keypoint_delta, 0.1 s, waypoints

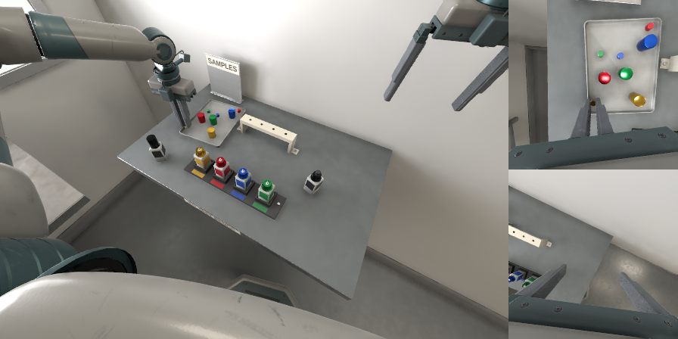R 364 268 379, 0 100 0, 97 0 -25, 128. L -250 503 567, 0 100 0, 95 0 -31, 12. Base. Camera 536, 0 81 58, 100 0 0

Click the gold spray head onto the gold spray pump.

R500500499500500501500500501 L523458455488500504511500496 B500500500
